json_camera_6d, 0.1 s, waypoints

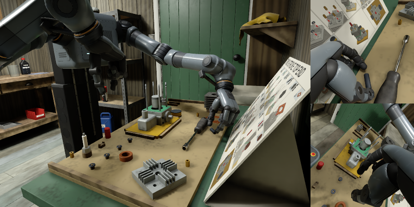R -126 -45 517, 5 96 26, 49 -25 83, 19, tips 17 22 124, 26 71 125, 6 44 75, -13 40 67. L 213 80 670, -35 91 20, -31 -32 90, 25, tips 17 -17 124, 26 -75 125, 6 -43 74, -13 -40 66. Base. Camera 301, -5 -96 -26
{"right": {"position": [-0.126, -0.045, 0.517], "rotation": [-0.869, -0.089, 0.487, 0.493, -0.254, 0.832], "gripper": 0.019, "thumb": [0.017, 0.022, 0.124], "index": [0.026, 0.071, 0.125], "middle": [0.006, 0.044, 0.075], "ring": [-0.013, 0.040, 0.067]}, "left": {"position": [0.213, 0.080, 0.670], "rotation": [-0.882, -0.254, -0.397, -0.311, -0.320, 0.895], "gripper": 0.025, "thumb": [0.017, -0.017, 0.124], "index": [0.026, -0.075, 0.125], "middle": [0.006, -0.043, 0.074], "ring": [-0.013, -0.040, 0.066]}, "base": [0.000, 0.000, 0.000]}

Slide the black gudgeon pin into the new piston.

{"right": {"position": [-0.126, -0.045, 0.517], "rotation": [-0.869, -0.089, 0.487, 0.493, -0.254, 0.832], "gripper": 0.019, "thumb": [0.017, 0.022, 0.124], "index": [0.026, 0.071, 0.125], "middle": [0.006, 0.044, 0.074], "ring": [-0.013, 0.041, 0.066]}, "left": {"position": [0.213, 0.086, 0.671], "rotation": [-0.882, -0.253, -0.397, -0.311, -0.318, 0.896], "gripper": 0.025, "thumb": [0.017, -0.018, 0.124], "index": [0.026, -0.075, 0.125], "middle": [0.006, -0.043, 0.074], "ring": [-0.013, -0.041, 0.066]}, "base": [0.000, 0.000, -0.001]}
